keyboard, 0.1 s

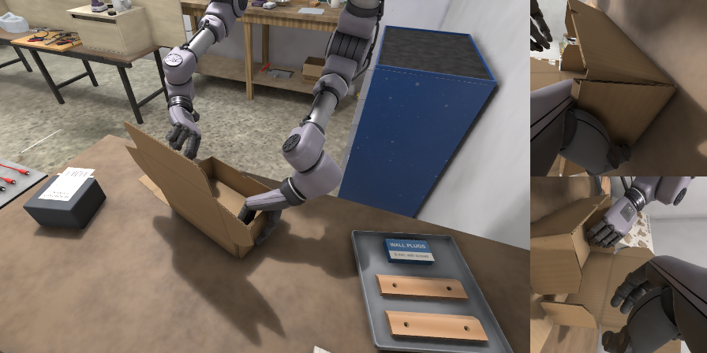R -227 444 524, -40 59 -70, 76 -21 -62, 31, tips 14 24 124, 23 70 125, 5 70 125, -11 40 66, -27 38 59. L -18 542 362, -27 79 -55, 85 -7 -52, 6, tips 15 -37 123, 21 -57 123, 5 -58 125, -12 -58 121, -31 -62 109. Base. Camera 561, 1 69 73, 100 -1 0

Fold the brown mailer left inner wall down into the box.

L> a1 r3 j1 x6 thumb 0 3 1 index 0 -2 0
